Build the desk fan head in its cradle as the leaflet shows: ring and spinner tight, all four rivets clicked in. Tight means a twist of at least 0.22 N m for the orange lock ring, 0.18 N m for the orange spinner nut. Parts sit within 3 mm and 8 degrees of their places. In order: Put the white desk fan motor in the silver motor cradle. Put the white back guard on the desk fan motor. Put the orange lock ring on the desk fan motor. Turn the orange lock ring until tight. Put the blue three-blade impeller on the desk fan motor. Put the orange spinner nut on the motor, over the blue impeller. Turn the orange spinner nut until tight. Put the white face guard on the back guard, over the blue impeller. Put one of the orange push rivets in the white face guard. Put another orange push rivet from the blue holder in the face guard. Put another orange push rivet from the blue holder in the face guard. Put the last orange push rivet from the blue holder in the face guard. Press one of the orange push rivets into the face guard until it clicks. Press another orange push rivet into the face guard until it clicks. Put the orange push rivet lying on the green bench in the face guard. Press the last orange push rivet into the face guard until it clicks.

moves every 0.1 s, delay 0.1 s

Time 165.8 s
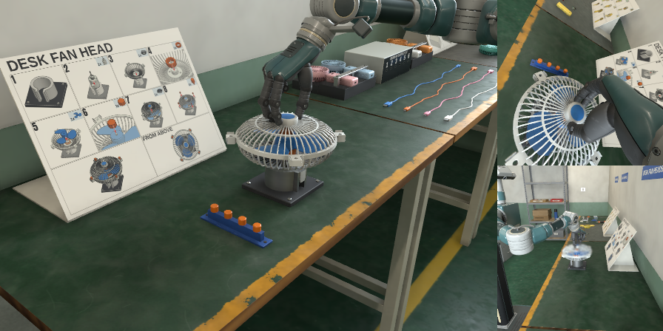C526 R519579478501600499415500447035t516521624i524571626m506571625r490542556l478542551e615539519

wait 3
Rt501519495m500492498r500501500
Rt501509498i499495499m500496499
Rt500499500i500501500m500499500r500499500
Rm500501500r500499500
R500498499t500499500i500502500m500502500
R500492499t500499500i500502500m500502500
R500485498t500497500i500503500m500503500
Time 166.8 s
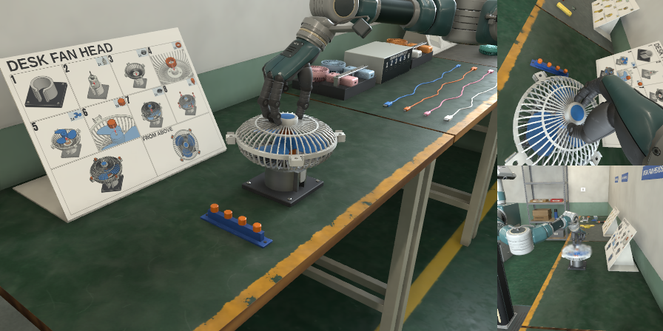C526 R519578478501600499415500447039t516519624i524573626m506573625r490542556l478542551e615539519

R500481498t500492500i500509500m500508500r500498502l500499501
R500482498m500508500r500499506l501498505
R500488499t499496500l500498504
Rr500500503l501498504
Rr500500502l501499504
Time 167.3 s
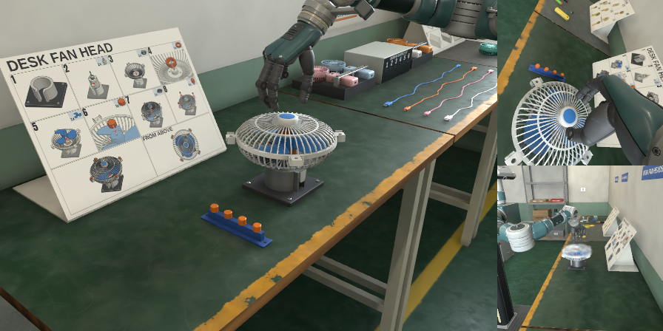C526 R519570478500600499415500447056t515511624i524582626m506582625r490540562l478539555e614536519

Rr500500502l501500504
Rr500500502l500500501
Rt500497500i499503500m500495498r500500502
Rt500490501i496511501m499482489
Rt500483500i494518499m499469472
